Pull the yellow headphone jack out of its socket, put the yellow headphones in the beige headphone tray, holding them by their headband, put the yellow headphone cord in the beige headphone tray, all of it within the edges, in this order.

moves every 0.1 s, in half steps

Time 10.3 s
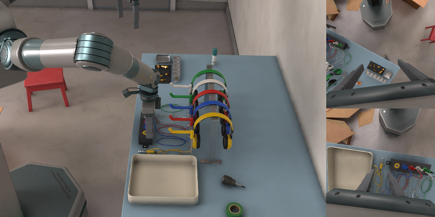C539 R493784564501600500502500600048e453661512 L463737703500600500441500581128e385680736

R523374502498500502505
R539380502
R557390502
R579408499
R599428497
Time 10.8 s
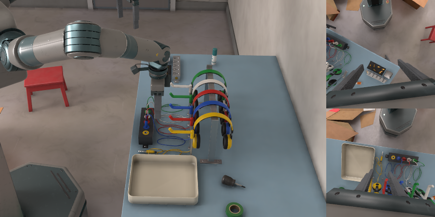C539 R503759564500600500502500600053e448652512 L463737703500600500441500581128e385680736

R611452495
R619470496500502498503
R621482496
R623490495
R615494495500500498500
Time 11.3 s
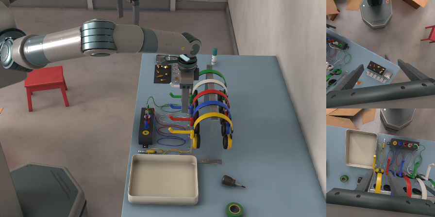C539 R526753563499600500503500600053e458656523 L464737703500600500441500581128e385680736

R603496495500500498503
R578496495
R554496497
R526496498
hold
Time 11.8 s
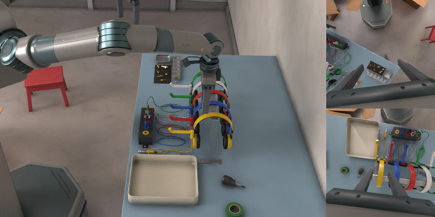C539 R546752562499600500503500600056e467663535 L464737703500600500441500581128e385680736

hold
hold
hold
hold
hold
R498512500500498500497
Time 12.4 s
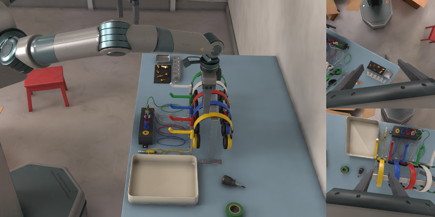C539 R546752562500600500503500600056e467663535 L463737703500600500441500581128e385680736

R498528502500498500496
R498548502
R498556502e513526514
R498556502502500498500e514526512
R496550501
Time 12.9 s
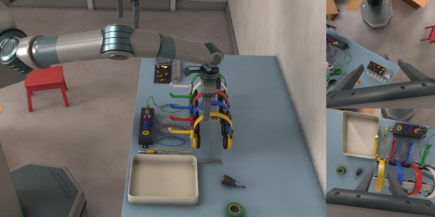C539 R547763562500600500502500600052e469667536 L464737703500600500441500581128e385680736

R496540501
R496528499
R496514501
hold
hold
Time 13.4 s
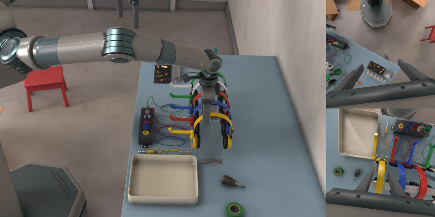C539 R547768562500600500502500600052e470670536 L463737703500600500441500581128e385680736

hold
R496496501500500500460
R496496499500500500460
R496498501500500500462
hold
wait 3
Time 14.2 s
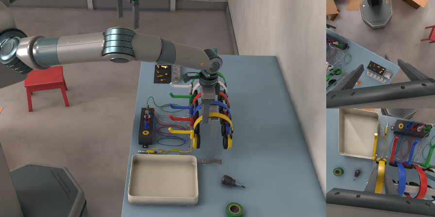C539 R547768562500600500502500600024e470670536 L463737703500600500441500581128e385680736

hold
R496478501
R496456501
R498418500
R496390501
R496370501
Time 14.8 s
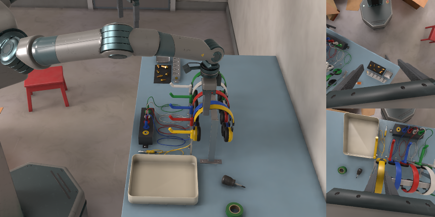C539 R547755562500600500502500600024e468665535 L464737703500600500441500581128e385680736

R496364501
R496364503
R498364502e489456528
R496366501e490454534
R490368500e487456529
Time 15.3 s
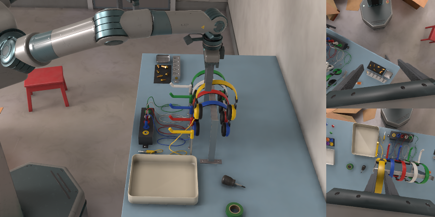C539 R547729562500600501502499600024e464655538 L464737703500600500441500581128e385680736

R463386494501504496500
R431412487503510493500
R399450479505516493500e428474388
R380478474509518492500e422502363
R372498473511520492500e425544346
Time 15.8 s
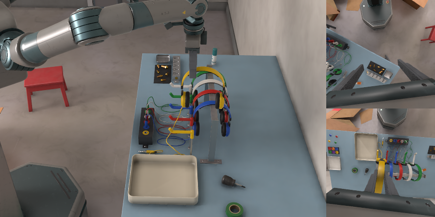C539 R530713558505600503511497599024e451646522 L463736703500600500441500581128e385680736

R375508470511520492500e435588347
R391512470511522492500e454624362
R409514467511524492500e472654385
R426516468511524492500e489672413
R447514475509518494500e501646447
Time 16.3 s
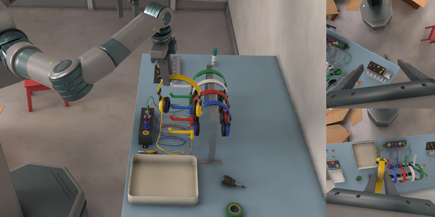C539 R510716552513599508527489596024e440673492 L463737703500600500441500581128e385680736

R469508485e506596477
R482502491504506499500
R487500494
R489500494502504498500
R491500493501504496500
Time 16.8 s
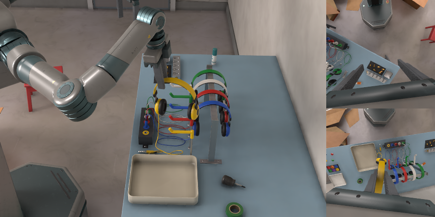C539 R506718549515598510532485594024e441688489 L463737703500600500441500581128e385680736

R490502491501504496500 L496498499
R488500492502504498500
R488500492502504498500
R489500494502504498500
R489500496504506497500
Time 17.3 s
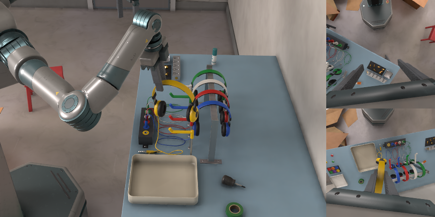C539 R505718547517598511535484592024e443699490 L463737703500600500441500581128e385680736

R489500496e505534503 Le505502495
R489500494502504498500e498520498 Le505502495
R489502494502504498500e490508491 Le505502495
R488500492501504496500e488504490
R490498490501504496500e488500488
